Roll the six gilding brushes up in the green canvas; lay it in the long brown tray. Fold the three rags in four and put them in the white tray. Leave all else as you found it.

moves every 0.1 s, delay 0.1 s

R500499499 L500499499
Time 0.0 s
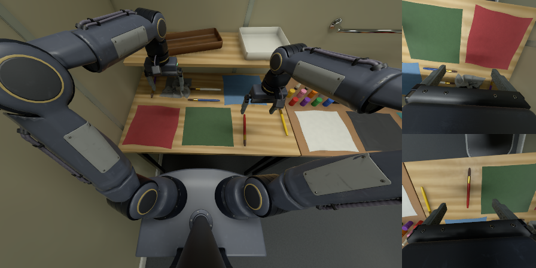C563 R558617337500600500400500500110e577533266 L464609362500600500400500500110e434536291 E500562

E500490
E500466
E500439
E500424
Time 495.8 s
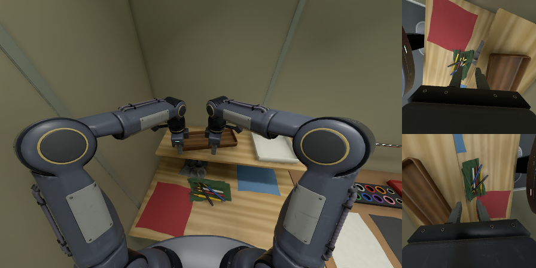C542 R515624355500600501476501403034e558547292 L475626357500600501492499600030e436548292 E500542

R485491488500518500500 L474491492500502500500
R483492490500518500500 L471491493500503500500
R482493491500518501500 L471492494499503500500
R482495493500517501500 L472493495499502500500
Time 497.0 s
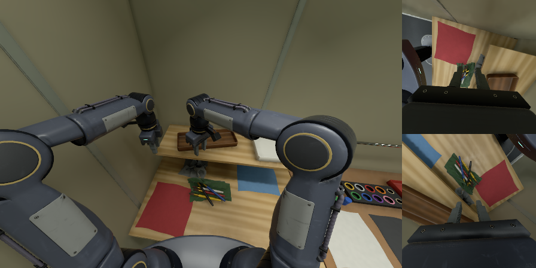C542 R500620349500600500430500429034e549545290 L450620353500600500499500600030e426545280 E500542

hold
hold
hold
L501500498
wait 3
B495498497
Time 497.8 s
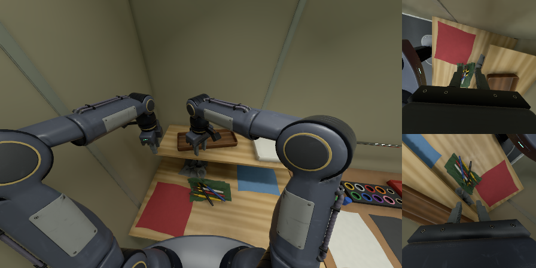C542 R500620349500600500430500429034e549545290 L450620353500600500499500600030e426545280 E500542

B483493488
R503499497 B468488478
B457484471
B453482469
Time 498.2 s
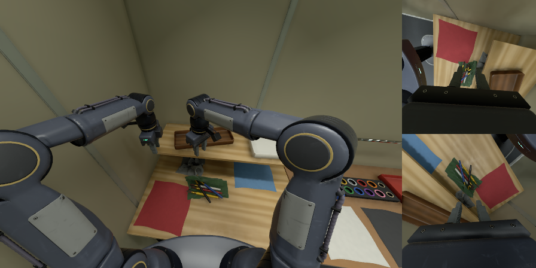C542 R507619346501600500428500430034e557544282 L457619351500600500502500600030e433544276 E500542

B458483471
R499501502 B470488479
B484494489
hold
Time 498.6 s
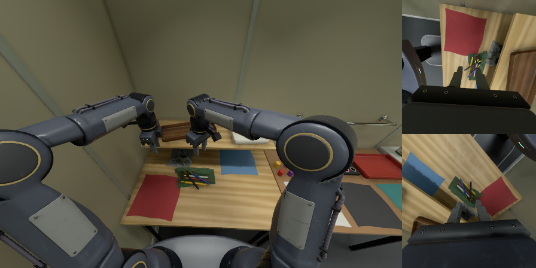C542 R500617346500600501429500430034e547543286 L450617350500600500501500600030e424543278 E500542

hold
hold
hold
hold
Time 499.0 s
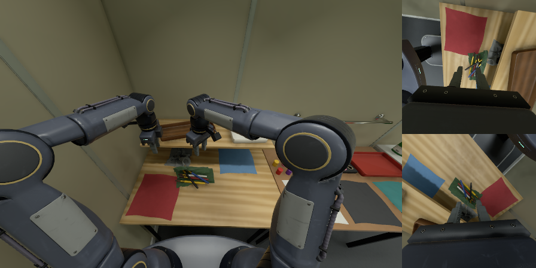C542 R498618348500600500429500429034e547543288 L448618351500600500500500600030e424543278 E500542

hold
hold
hold
R501501499 L500501499
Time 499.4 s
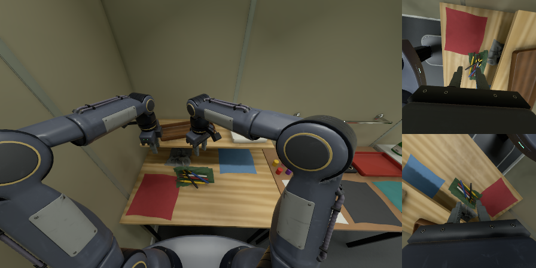C542 R498617347500600500429500429034e547543288 L448617351500600500500500600030e424543278 E500542

R501504498e500505501 L501504498e500505501
R501509499e500511500 L501509498e500511501
R500513499e499516500 L500513499e500515501
R500517499e499519501 L500516499e500519501
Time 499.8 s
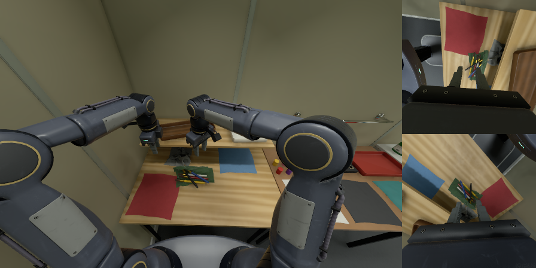C542 R499619349500600500430500429034e548545289 L449619352500600500500500600030e425545279 E500542

R500520499e500521501 L501520499e500521501
R501524499e500522501 L501524499e500522502
R501524499e500521501 L501525499e501521502
R501523499e500521501 L501523499e501520501
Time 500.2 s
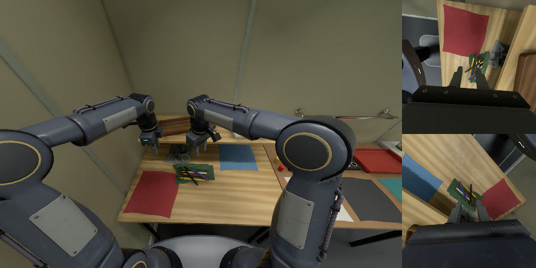C542 R499620349500600500429500429034e548546289 L449620353500600500500500600030e424545280 E500542

R501522498e500522501 L501521498e500521501
R501520498e500521500 L500519499e500521501
R500520499e499521500 L500520499e500521501
R500519499e499521501 L501519499e500521501
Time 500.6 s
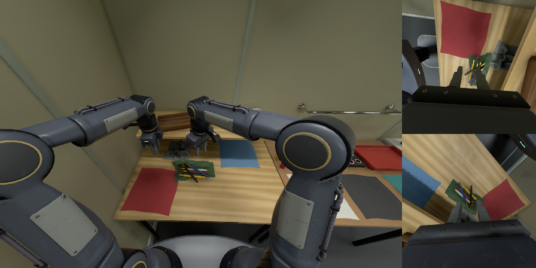C541 R500621352500600500429500430034e549546292 L450621356500600500500500600030e426545283 E500542

R501520499e500521501 L500520499e500521501
R501519499e500521501 L500519499e500521500
R501518499e500521500 L501518499e500521500
R500520499e500522500 L501520499e500521501
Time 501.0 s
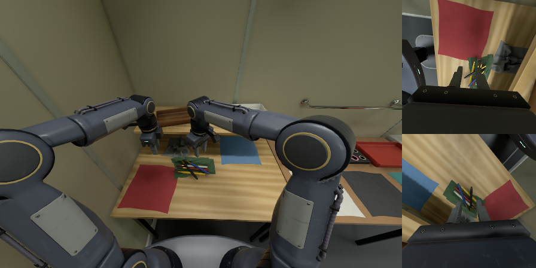C542 R500618348500600500429500429034e548543288 L450618351500600500500500600030e425543279 E500542

R500520499e500522501 L500520499e500521501
R500521499e500522501 L500521499e500521501
R501520499e500521500 L501519499e500521501
R501521499e499521500 L501521498e500521501
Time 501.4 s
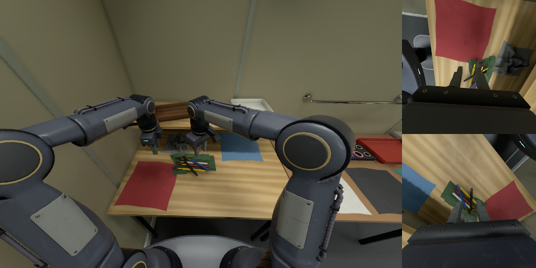C543 R498622347500600500430500429034e547547288 L448622350500600500499500600030e424547278 E500542

R501519499e499521500 L500520499e500521501
R500520499e500521501 L500520499e500521501
R500519499e500521501 L501518499e500521501
R501520499e500521500 L501519499e500521500
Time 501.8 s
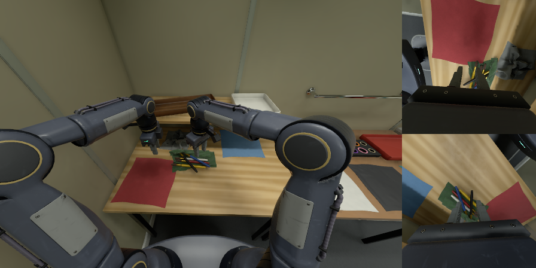C542 R502621346500600500430500429034e551546287 L452621350500600500499500600030e428545277 E500542

R501520499e500521500 L500520499e500521501
R500520499e500521501 L500521499e500521501
R500520499e500521501 L501520499e500520501
R501520499e500521500 L501519499e501521501
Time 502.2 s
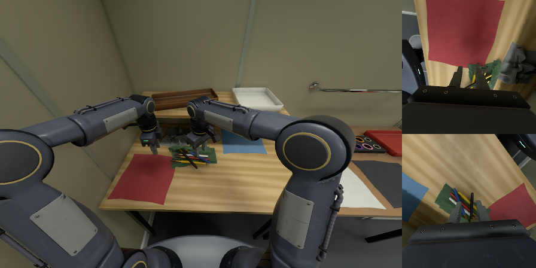C542 R500620346500600500429500429034e549545287 L450620350500600500500500600030e426545277 E500542

R501521499e500522500 L501520499e501522501
R500520499e500522500 L500520499e500522501
R500518499e500521500 L500519499e500521500
R501516499e500521500 L500516499e500521500
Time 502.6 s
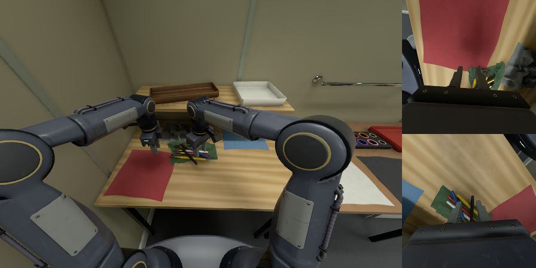C542 R499620348500600500430500429034e549545289 L449620351500600500499500600030e426545278 E500542

R501511499e500517499 L501511499e500517500
R500506499e500510500 L501506499e500510500
hold
hold
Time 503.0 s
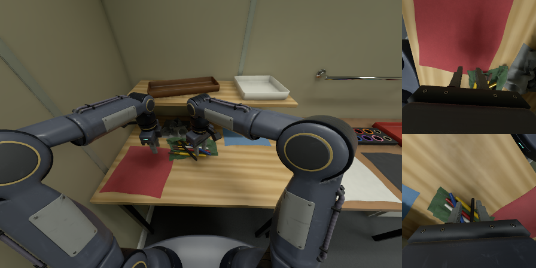C543 R496621349500600500429500430034e544546289 L446621353500600500500500600030e421546280 E500542

hold
L500501499
hold
R500501500500500500494
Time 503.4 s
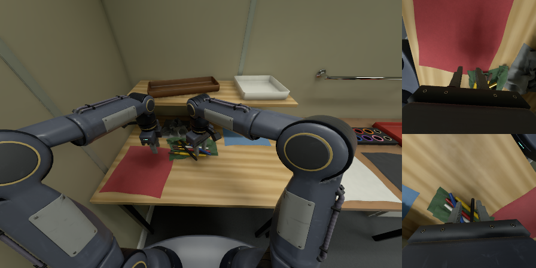C543 R496621349500600500429500430034e544546290 L446621353500600500500500600030e421546281 E500542

R497502502500501500500 L499500499
R493504506 L497500499
R487506510500502500500 L495500499
R484508513500504500500 L493501498
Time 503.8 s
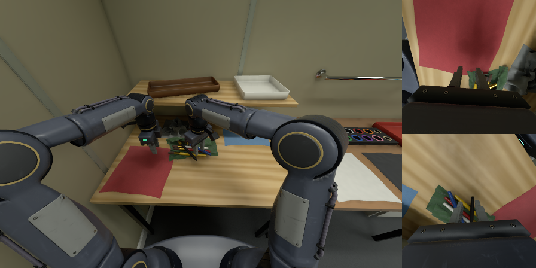C543 R496620350500600500428500431028e544546291 L448619352500600500501500600030e424544279 E500542

R483509514500504500500 L492501498
R484510514500504501500 L491501498
R485510513501504501500 L492501498
R488509511501503500500 L492501497
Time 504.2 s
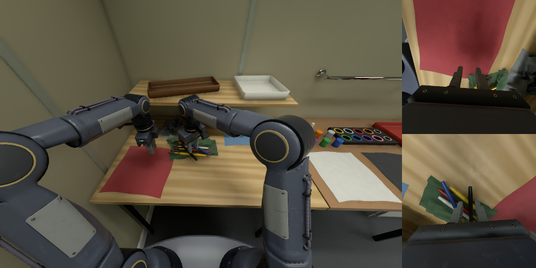C543 R486627358500600500424500436028e534552299 L441622353500600500500500600030e420546279 E500542

R489508510500502500500 L494501497
R490508510500502500500 L496500498
R492508509500502500500 L497500499
R494508506
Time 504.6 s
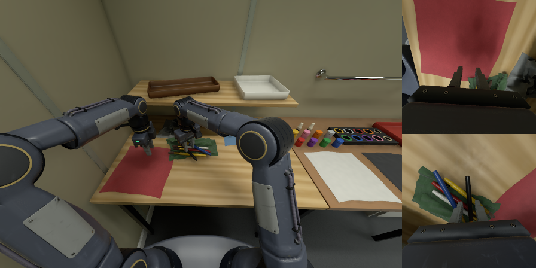C543 R481630363501600500422500438028e529557303 L438622352500600500500500600030e419546278 E500542

R496507504501501501500
R498507502 L500499499
R500506500500501500500
R500506499
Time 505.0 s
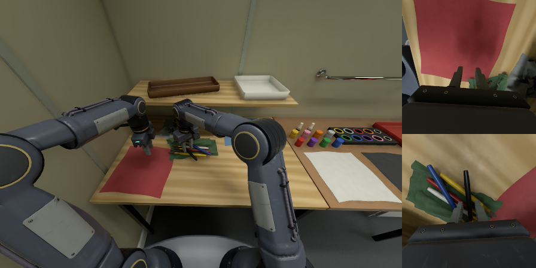C543 R480634364500600500421500439028e528558304 L438622352500600500500500600030e419546278 E500542

R501505499
R501503499
R501502499
hold
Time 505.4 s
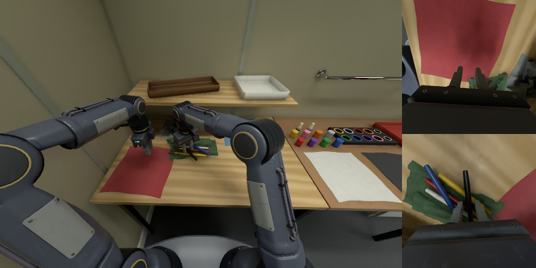C543 R480635364500600500421500439028e528558305 L438622352500600500500500600030e419546278 E500542

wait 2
R500501500
R500502500
R501503499
R501503499
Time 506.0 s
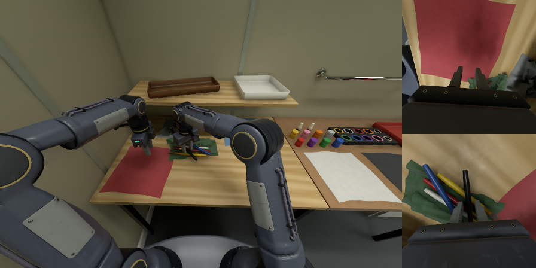C543 R480636364500600500421500439028e528559305 L438622352500600500500500600030e419546278 E500542

R501502499
R501501499
R501500499
hold
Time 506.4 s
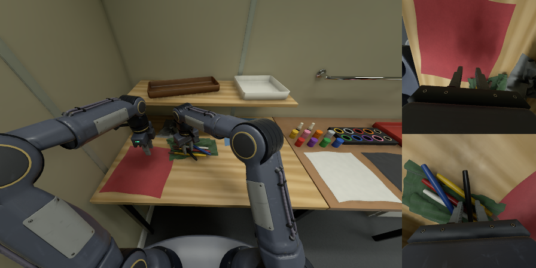C543 R480637364500600500421500439028e528559305 L438622352500600500500500600030e419546278 E500542

hold
R501499499500500500497
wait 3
R500500499500500500497
hold
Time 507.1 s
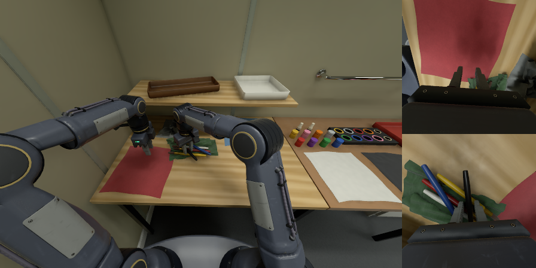C543 R480637364500600500421500439023e528559305 L438622352500600500500500600030e419546278 E500542

R500499499500500500497
hold
R501499499500500501497
hold
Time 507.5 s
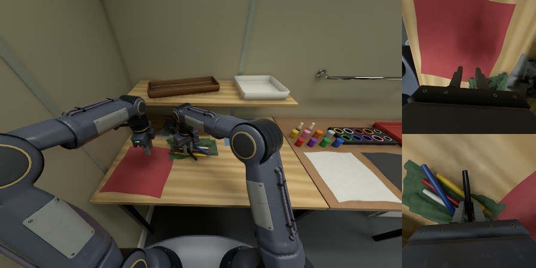C543 R480637364500600500421500439017e528559305 L438622352500600500500500600030e419546278 E500542

R501500499501500500497
hold
R501499499500500500497
R501499500
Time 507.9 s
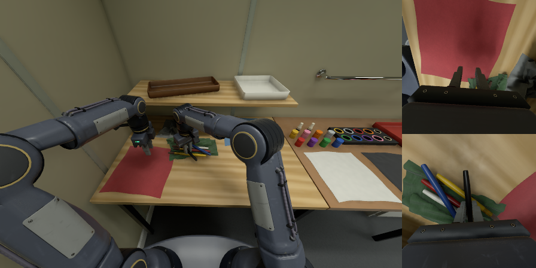C543 R480637364500600500421500439014e528559305 L438622352500600500500500600030e419546278 E500542

hold
hold
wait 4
R501498498500500500496
R502497498
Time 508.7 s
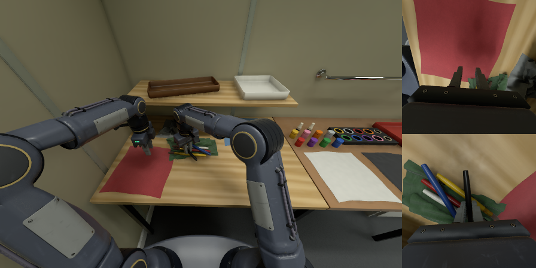C543 R480637364500600500421500439014e528559305 L438622352500600500500500600030e419546278 E500542

R503496496
R505495493500500500505
R508493489500499500500
R510492486500498500500
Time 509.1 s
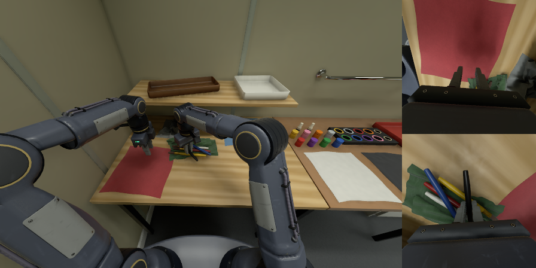C543 R482635361500600500421500439013e530556303 L438622352500600500500500600030e419546278 E500542

R513492482500498500500
R516493480500498500500
R520494480500495500500
R524494481500492500500
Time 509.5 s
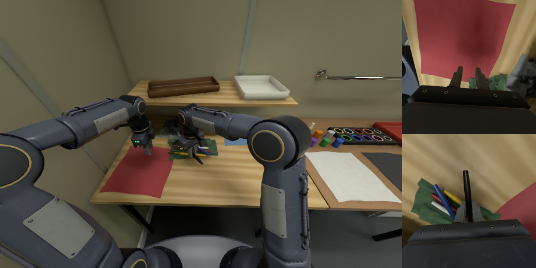C543 R488633354500600500424500435013e537551297 L438622352500600500500500600030e419546278 E500542

R531495481500488500500
R538495481500486500500
R544495481500486500500
R549495481500486500500
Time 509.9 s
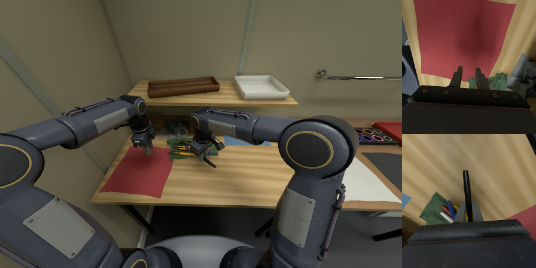C543 R501631347500600500436500424013e546547291 L438622352500600500500500600030e419546278 E500542

R551496481499485499500
R550497483499485499500
R550498485500486500500
R548498486500486500500
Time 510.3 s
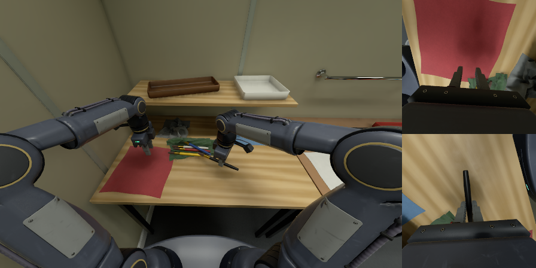C543 R526628337500600500454500411013e564541278 L441620351500600500501500600030e422544277 E500542

R544499488500487499500
R542500489500489499500
R540501489500490500500
R542502489500490500500
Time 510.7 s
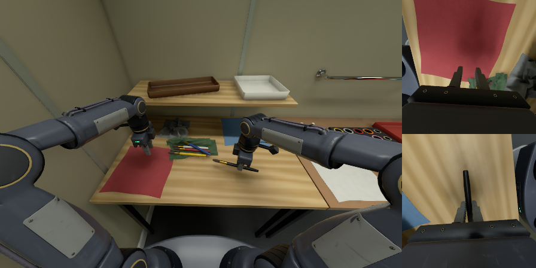C543 R546628332500600500473500404013e574540264 L441620351500600500501500600030e422544277 E500542

R541503491500491500500
R539504492500491499500
R536505492500491499500
R532505493500491500500
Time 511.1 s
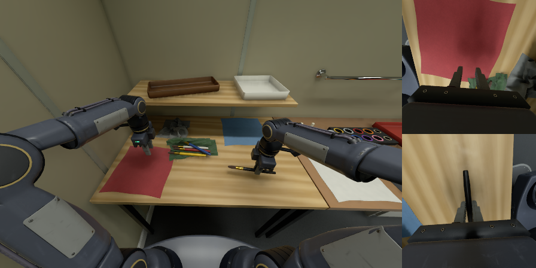C543 R563630328500600500486500401013e577540258 L441620351500600500501500600030e422544277 E500542

R526505495500491500500
R520506496500491499500
R515507497500494499500
R511508499
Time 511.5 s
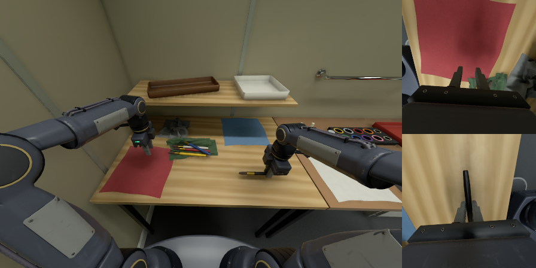C543 R573633327500600500498500400013e578540256 L441620351500600500501500600030e422544277 E500542

R508509499500499500500
R506509499
R504508499
R502507499
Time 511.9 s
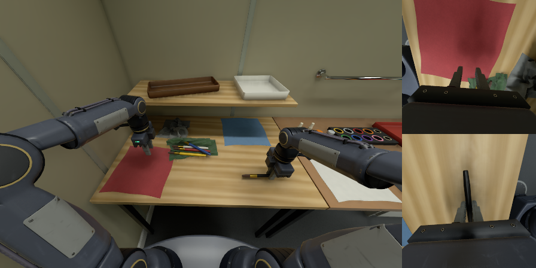C543 R575637327500600500499500400013e578540258 L441620351500600500501500600030e422544277 E500542

R500505499
R500504499
R500502499
R500501500
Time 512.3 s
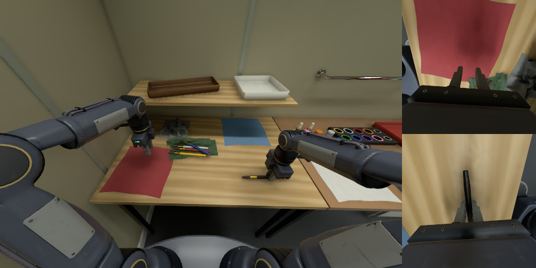C543 R576639327500600500499500400013e578540259 L441620351500600500501500600030e422544277 E500542

R499501500
hold
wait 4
R499499499
hold
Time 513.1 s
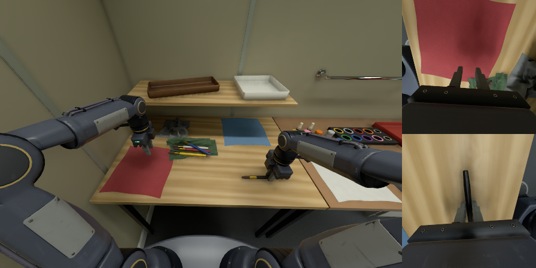C543 R575639327500600500499500400013e578541259 L441620351500600500501500600030e422544277 E500542

hold
hold
R500499499500499500514
hold
hold
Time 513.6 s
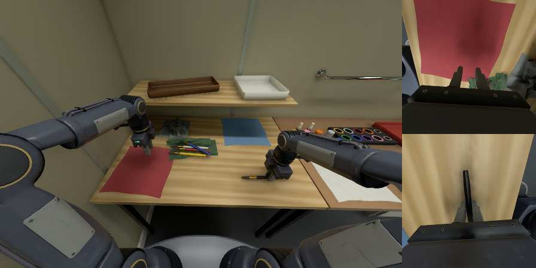C543 R575639327500600500500500400021e578541259 L441620351500600500501500600030e422544277 E500542

hold
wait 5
R500498499
R500496499
R500493500
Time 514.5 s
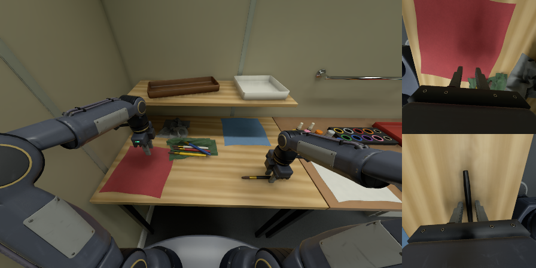C543 R575638326500600500500500400027e578540259 L441620351500600500501500600030e422544277 E500542

R499490500501501500500
R498487500500502500500
R491484503500504500500
R481481507500505500500
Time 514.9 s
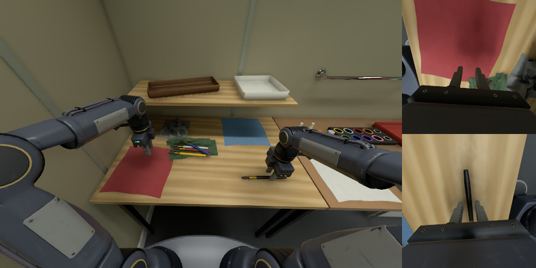C543 R574633327500600500497500400027e578540257 L441620351500600500501500600030e422544277 E500542

R472483511500507500500
R467490513500508500500
R464495515500509500500
R460497517500509501500
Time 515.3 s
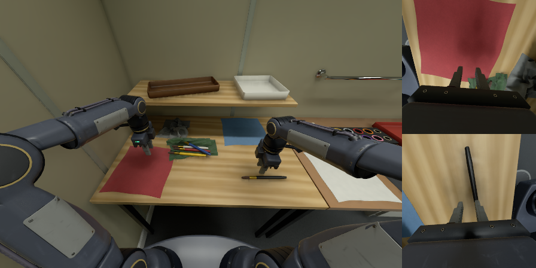C543 R560628333501600500485500401027e576540262 L441620351500600500501500600030e422544277 E500542

R455498519500509501500
R452498521500509500500
R450498522501509500500
R450499522501510500500
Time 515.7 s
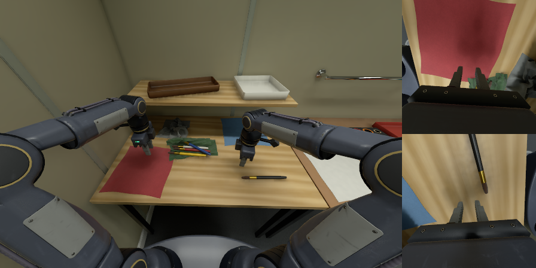C543 R540628343500600500472500404027e569541275 L441620351500600500501500600030e422544277 E500542

R452499521500510500500e472506530
R453499521500509501500e469507529
R457499520501509501500
R462499518501509500500
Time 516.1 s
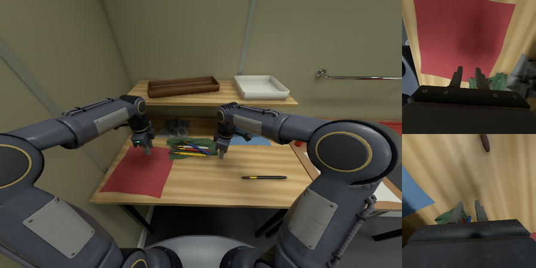C543 R517629354500600500458500409027e554546289 L438622352500600500500500600030e419546278 E500542

R468499516500509500500
R474500514500507501500
R480500511501505501500
R482501510501503500500
